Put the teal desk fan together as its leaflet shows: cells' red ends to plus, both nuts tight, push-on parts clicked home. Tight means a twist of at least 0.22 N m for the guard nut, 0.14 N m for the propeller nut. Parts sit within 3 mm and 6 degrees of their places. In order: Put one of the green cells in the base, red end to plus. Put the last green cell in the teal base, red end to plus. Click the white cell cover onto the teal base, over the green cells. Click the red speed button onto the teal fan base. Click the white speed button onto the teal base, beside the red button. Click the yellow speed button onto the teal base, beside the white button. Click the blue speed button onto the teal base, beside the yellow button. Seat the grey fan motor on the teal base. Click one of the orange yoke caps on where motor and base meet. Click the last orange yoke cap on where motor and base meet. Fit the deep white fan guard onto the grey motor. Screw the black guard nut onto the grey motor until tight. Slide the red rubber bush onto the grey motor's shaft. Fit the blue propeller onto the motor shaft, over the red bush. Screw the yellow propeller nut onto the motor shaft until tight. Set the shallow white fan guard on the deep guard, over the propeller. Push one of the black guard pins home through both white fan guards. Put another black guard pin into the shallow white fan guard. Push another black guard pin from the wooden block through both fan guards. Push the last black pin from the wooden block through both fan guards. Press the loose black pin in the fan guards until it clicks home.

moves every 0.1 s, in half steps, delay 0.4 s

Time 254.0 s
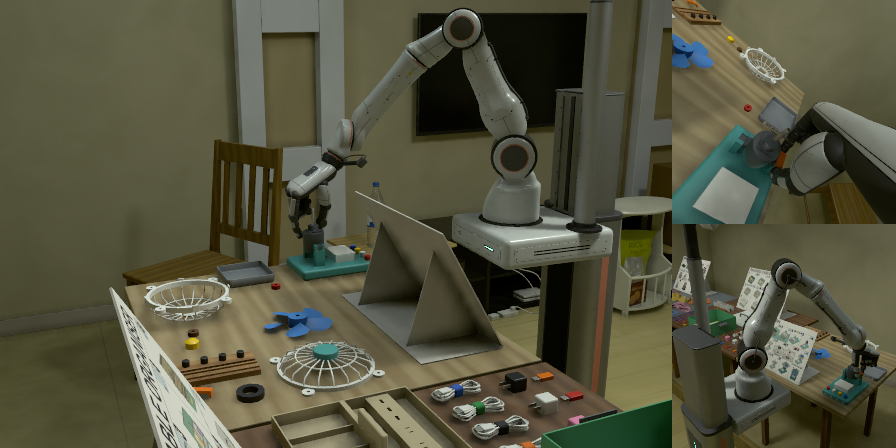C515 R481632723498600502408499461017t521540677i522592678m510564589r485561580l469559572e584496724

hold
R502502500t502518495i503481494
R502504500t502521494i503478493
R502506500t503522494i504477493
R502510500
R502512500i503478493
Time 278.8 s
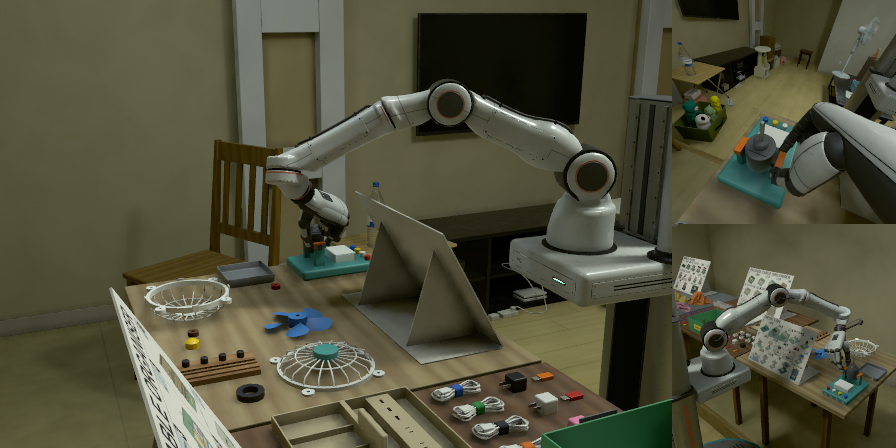C515 R489634703485592537592498540017t523539677i521591678m509564589r486561579l468559572e566537657

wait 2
R504502500
R504498500
R502494500
R502492500
R502492500t500518495i503481494
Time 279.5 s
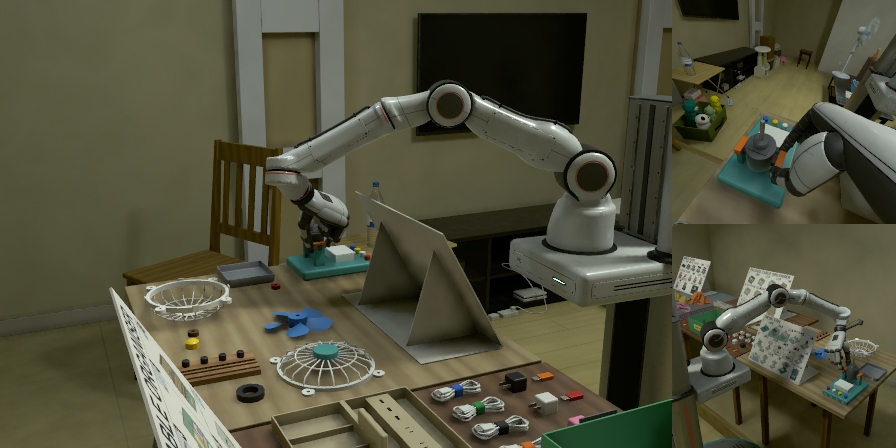C515 R489634703486592537591498540016t524540676i521591678m510564589r486561579l468559572e565538656

Rt500520495i503478493
Ri504477493
hold
Rt501521494
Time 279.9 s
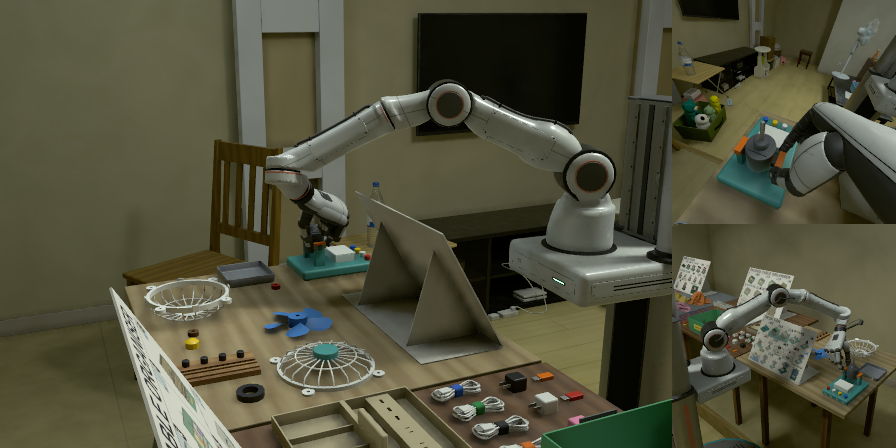C515 R489634703486592537591498540017t523539676i521590678m510564589r486561579l468559572e566537657

hold
hold
R502496498
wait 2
Rt501516496i503483495
Rt500505499i501494499
Rt500499500i500501500
Rt500499500
R502498500t500498500i500501500
Rt500498500i500501500
Rt500495500i500506500m500499502r500499502l500499502
Rt500495500i500509499m500500503r500500505
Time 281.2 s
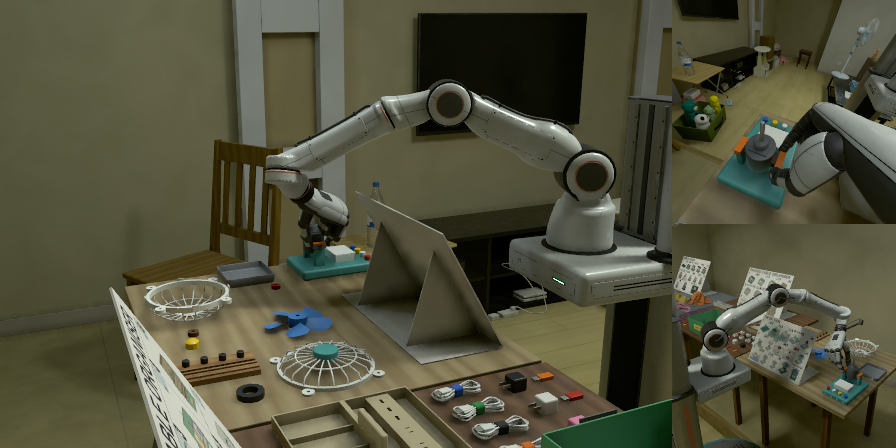C515 R489634703486592537592498540018t522538677i522592679m510564588r486561579l468559572e566537657

Rt499497500i499506499m499498512r500498505l501497507
Ri500502500m499498512r500497509l501499504
R504496498m500499511l502498507
R504488498i500499500m500500503r500501505l501499506
